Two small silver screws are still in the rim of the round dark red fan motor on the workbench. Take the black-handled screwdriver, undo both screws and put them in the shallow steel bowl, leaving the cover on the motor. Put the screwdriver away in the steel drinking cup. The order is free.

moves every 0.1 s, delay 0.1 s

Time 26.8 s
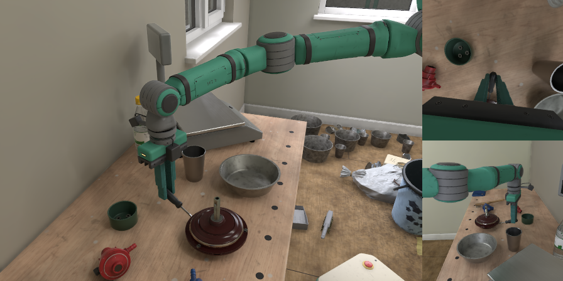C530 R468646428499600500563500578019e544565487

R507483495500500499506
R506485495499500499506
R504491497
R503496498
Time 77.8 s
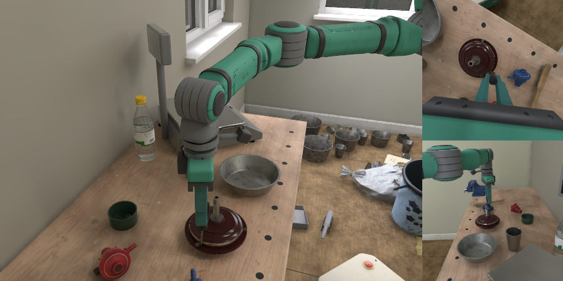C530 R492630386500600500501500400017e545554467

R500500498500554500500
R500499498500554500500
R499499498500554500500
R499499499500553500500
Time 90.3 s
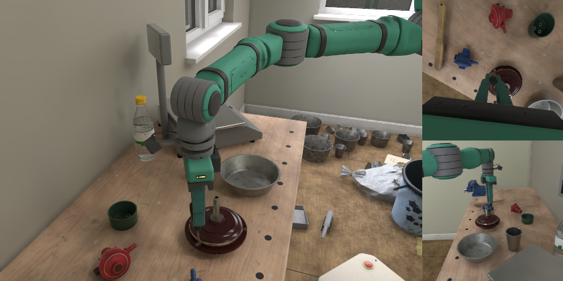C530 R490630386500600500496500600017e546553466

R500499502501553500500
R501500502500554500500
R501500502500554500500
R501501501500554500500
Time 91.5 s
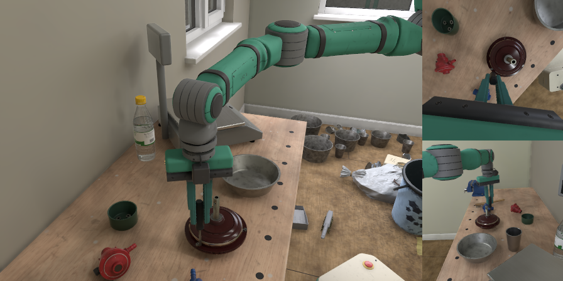C530 R491631386500600500599500513017e545553466

R498501501500458500500
R498501501500448500500
R499500500500446500500
R500499499499445500500
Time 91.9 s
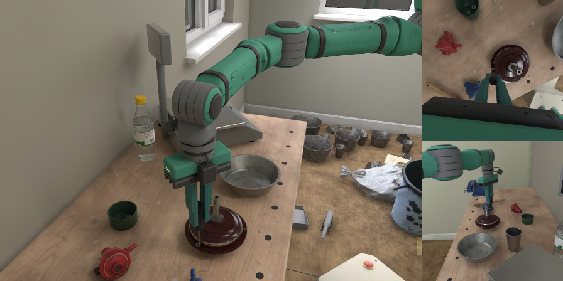C530 R491631387500600500580500560017e545554466

R500499499499445500500
R500500499500445500500
R500500499500445500500
R500500499500446500500
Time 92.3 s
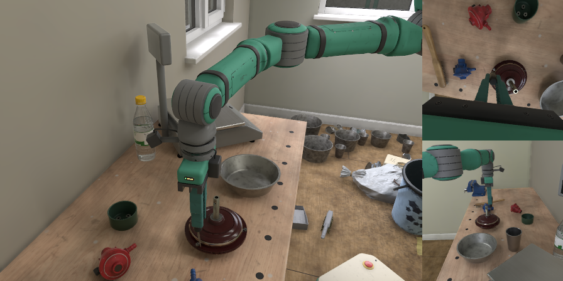C530 R490631386500600500521500598017e546554466

R500499499500446500500
R501499498500445500500
R501499499500445500500
R501500500500445500500
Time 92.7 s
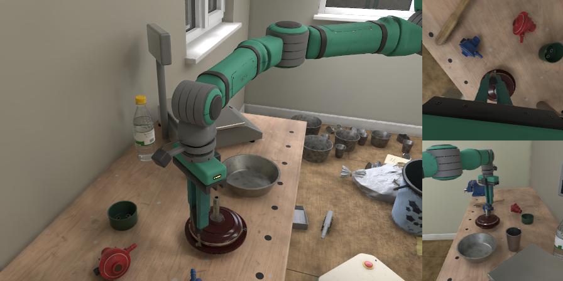C530 R491631385500600500436500577017e546553465

R501500500499445500500
R501500500499446499500
R501499500500449499500
R501499500500468500500
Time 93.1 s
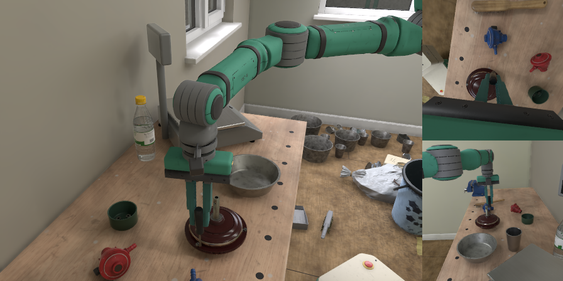C530 R491631385500600500400500507017e546554466

R500499500500488500500
hold
hold
R501495500500501500500
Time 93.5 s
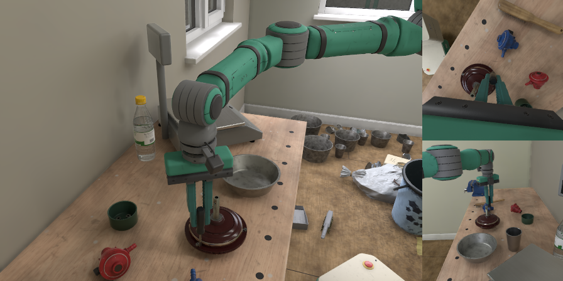C530 R491631385500600500402500478017e546554465

R502489499500504500500
R507482494500513500500
R515479490500523500500
R529485493500532500500
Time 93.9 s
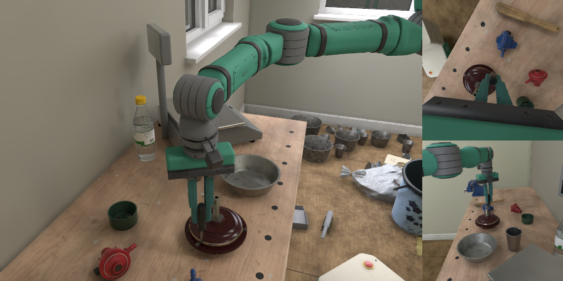C530 R492627384500600500401500487017e546551465

R539493501501538500500e496497523
R543497511500542500500
R543499520500543499500
R534501531500543499500
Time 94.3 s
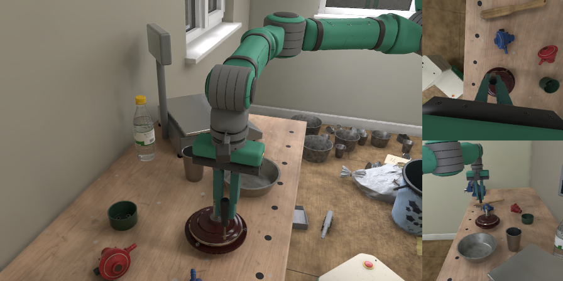C530 R507623384499600500408499539017e544549474

R523504537500541499500
R512504533500533499500
R505503523500522499500
R501502513501512499500
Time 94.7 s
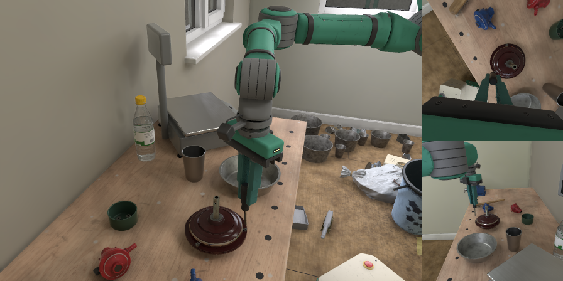C530 R518624397499600500444500583017e544548491

R499501506
hold
R500500501
hold
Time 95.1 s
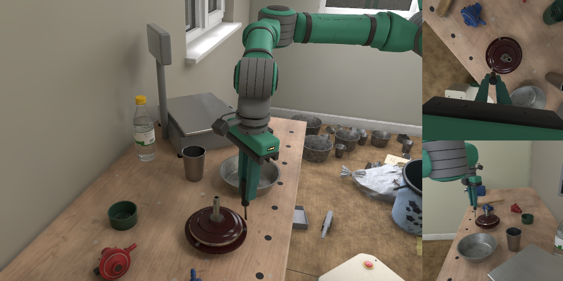C530 R518624400500600501453500588017e544548493

hold
hold
R499504499499503500500
R499509498499505500500
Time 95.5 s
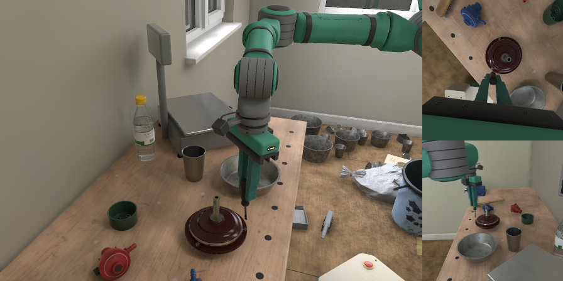C530 R518625400500600500453500588017e544548494

R499512498500506500500
R499512498500507500500
R498510498500505500500
R499507499500503500500
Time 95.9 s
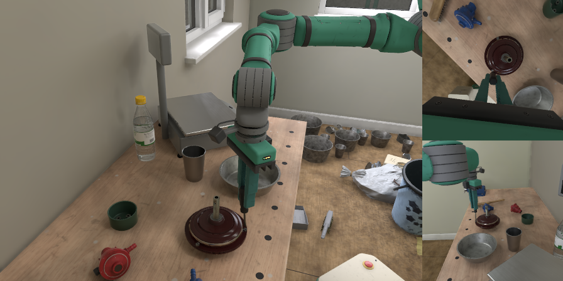C530 R518630400500600500462500592017e544551493

R500504500
R500503500
R501501500
R501501501
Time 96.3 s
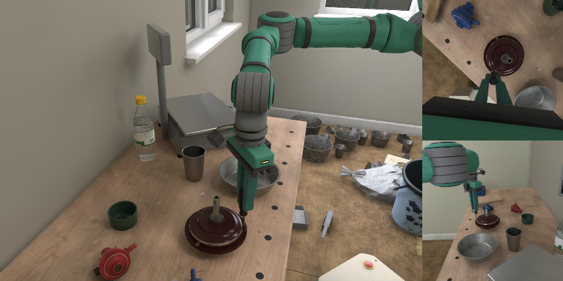C530 R517631399500600500463500593017e544552492

hold
R501501502
R502501502
hold
